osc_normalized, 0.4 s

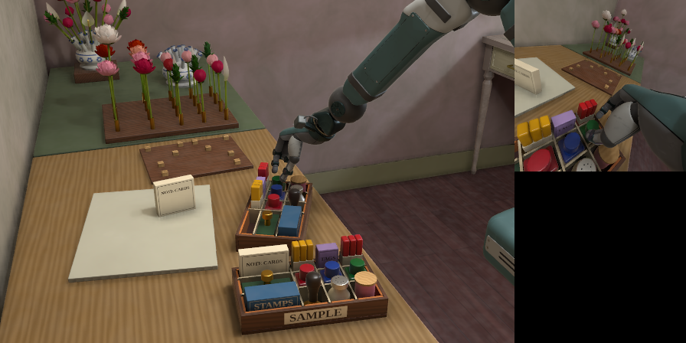R 562 424 78, -5 40 -92, 99 17 2, 16, tips 15 25 125, 15 68 126, 7 43 71. Base. Camera -547 720 637, 88 -19 -44, -23 -97 -2

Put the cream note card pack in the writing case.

[0.002, 0.256, 0.393, 0.099, 0.017, -0.007, 0.64, 0.006, -0.006, 0.000, 0.001, 0.018, 0.001, -0.006, -0.001, 0.008, 0.000, 0.000, 0.000]
